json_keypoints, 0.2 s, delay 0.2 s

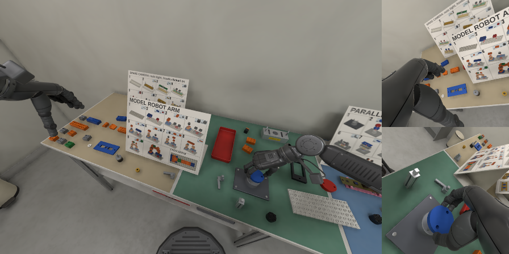R 333 -277 927, 0 0 -100, 9 100 0, 50, tips 15 15 124, 24 80 125, 6 79 125, -10 43 56, -22 42 51. L 370 360 1210, 0 0 -100, -100 0 0, 96, tips 15 12 123, 21 -106 124, 4 -106 125, -13 -107 122, -28 -104 102. Base. Head 0 45. Camera 72 0 1470, 71 0 -71, 0 -100 0
{"right": {"points": [332.8, -277.6, 1046.6, 329.9, -312.3, 926.5, 336.1, -242.5, 926.7], "thumb": [15.3, 14.8, 124.2], "index": [24.0, 80.3, 125.4], "middle": [6.0, 79.5, 125.4], "ring": [-10.5, 43.2, 55.7], "little": [-22.0, 41.8, 51.0]}, "left": {"points": [370.0, 359.8, 1330.3, 312.1, 359.7, 1210.2, 428.1, 359.8, 1210.4], "thumb": [15.1, 12.0, 123.1], "index": [21.1, -105.7, 124.2], "middle": [4.0, -106.2, 125.3], "ring": [-12.5, -106.9, 121.5], "little": [-28.1, -104.4, 102.2]}, "base": [0.0, 0.0, 0.000], "head": [0.001, 0.784]}

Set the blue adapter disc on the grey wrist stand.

{"right": {"points": [333.0, -278.0, 1035.8, 330.9, -305.1, 915.8, 335.8, -250.2, 915.9], "thumb": [17.8, 43.9, 117.7], "index": [22.9, 64.1, 123.1], "middle": [6.0, 64.6, 121.9], "ring": [-10.7, 43.5, 55.4], "little": [-21.5, 41.8, 51.2]}, "left": {"points": [370.2, 359.7, 1330.3, 312.2, 359.7, 1210.3, 428.2, 359.8, 1210.3]}, "head": [0.000, 0.784]}
